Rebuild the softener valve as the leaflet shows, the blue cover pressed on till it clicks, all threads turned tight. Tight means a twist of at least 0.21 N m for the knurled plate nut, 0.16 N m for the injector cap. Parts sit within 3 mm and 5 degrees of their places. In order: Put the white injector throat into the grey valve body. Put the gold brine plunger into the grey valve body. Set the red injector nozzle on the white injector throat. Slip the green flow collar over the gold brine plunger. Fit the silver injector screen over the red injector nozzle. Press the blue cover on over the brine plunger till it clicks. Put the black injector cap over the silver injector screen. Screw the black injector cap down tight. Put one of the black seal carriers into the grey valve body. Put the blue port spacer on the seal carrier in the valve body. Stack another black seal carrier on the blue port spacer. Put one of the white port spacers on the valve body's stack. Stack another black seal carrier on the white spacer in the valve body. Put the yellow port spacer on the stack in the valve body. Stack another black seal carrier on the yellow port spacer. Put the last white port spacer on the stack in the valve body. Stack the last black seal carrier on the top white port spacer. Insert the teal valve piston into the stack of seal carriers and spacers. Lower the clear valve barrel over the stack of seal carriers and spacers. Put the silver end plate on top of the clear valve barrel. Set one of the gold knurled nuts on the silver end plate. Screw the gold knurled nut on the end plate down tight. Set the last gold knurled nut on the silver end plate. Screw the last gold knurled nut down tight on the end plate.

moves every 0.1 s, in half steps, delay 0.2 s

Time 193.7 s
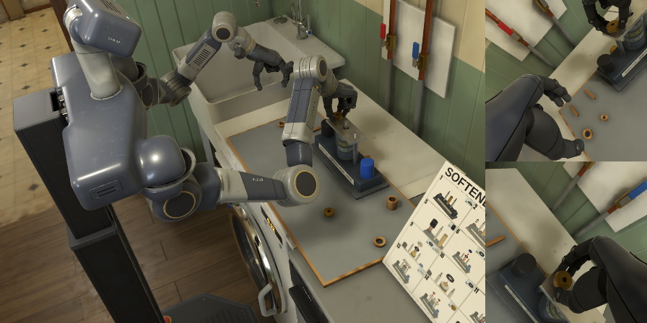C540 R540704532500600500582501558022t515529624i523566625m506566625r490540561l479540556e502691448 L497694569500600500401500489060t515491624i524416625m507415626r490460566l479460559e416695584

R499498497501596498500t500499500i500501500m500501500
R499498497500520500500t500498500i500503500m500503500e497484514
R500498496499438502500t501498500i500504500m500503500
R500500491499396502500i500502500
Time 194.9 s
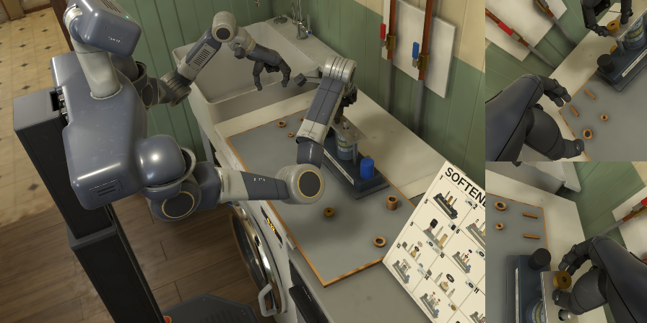C540 R541704532500600498512501599026t515527625i524569626m506568626r490540565l478539559e505688446 L497694569500600500401500489060t515491624i524416625m507415626r490460566l479460559e416695584

R497498496501532498500t499506498i500498499m500498498r500501499l501501499
R498500495498582499500t499511497i499498499m500497498r500500497l501500497
R497498496501600498500i499496499
R499498497501606498500t501510498i499495499m500495499r500500497l501500497e492528489
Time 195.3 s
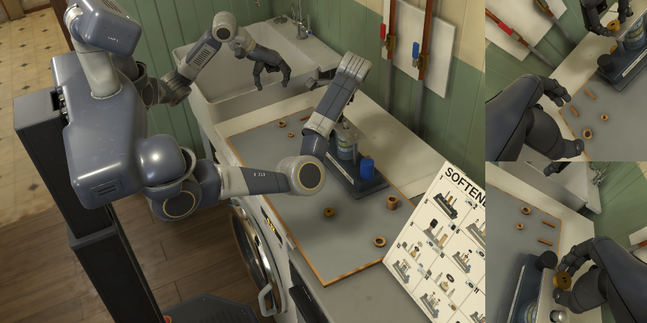C540 R541704532500600499500501600023t515528624i524566625m506567625r490540566l479539559e506683448 L497694569500600500401500489060t515491624i524416625m507415626r490460566l479460559e416695584

R498498499502610501500t502511497i499494498m500494498r500500497l501501497
R498498499502610501500m500493498
R500498500500612500500i499494499r500500497l500500498
R501498498500612500500r500501497l500500498
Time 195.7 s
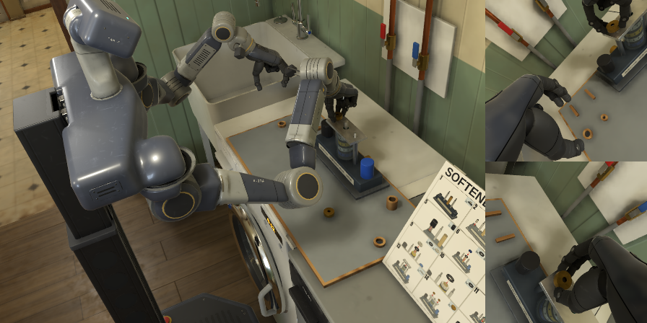C540 R540704532500600500571500570022t515529624i524566625m506567625r490540562l479540555e504690446 L497694569500600500401500489060t515491624i524416625m507415626r490460566l479460559e416695584

R499498497500612500500e475456579
R499496497498598499500
R497496496499556497500t502511497i499496498m500495498r500501498l500501498
R497498496501518498500t502509498i500497499m500497499
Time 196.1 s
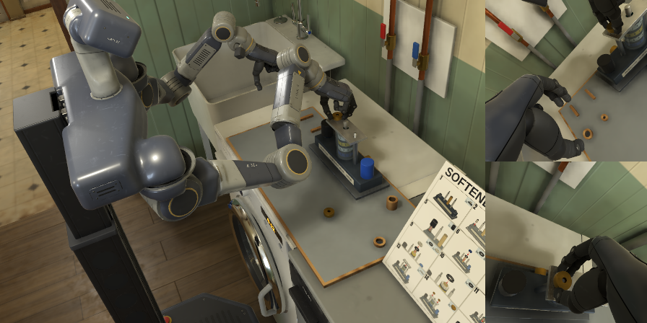C540 R541704532500600500600500496022t515529624i524565625m506566625r490541559l479540553e499685460 L497694569500600500401500489060t515491624i524416625m507415626r490460566l479460559e416695584

Rt502508498
Rr500501499l500501499
R499498497499486502500t501505499i499498499m500497499l500501500
R499498497499446502500t500501500i499499500m500499500l500500501
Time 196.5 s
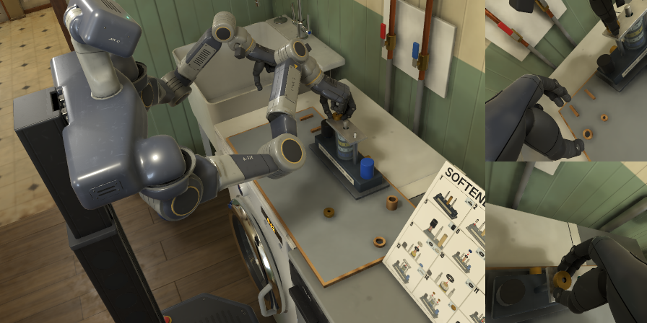C540 R540704532501600500598499480022t515529624i524566625m507567625r490541557l478541551e497682466 L497694569500600500401500489060t515491624i524416625m507415626r490460566l479460559e416695584

R500498496500408500500t499499500i500501500m500501500r500499501l500499501
R500498496500390500500t499498500i500502500m500503500e530534421
R498498495500388500500t499497500i500503500m500504500
R498498495502388501500i500503500m500503500
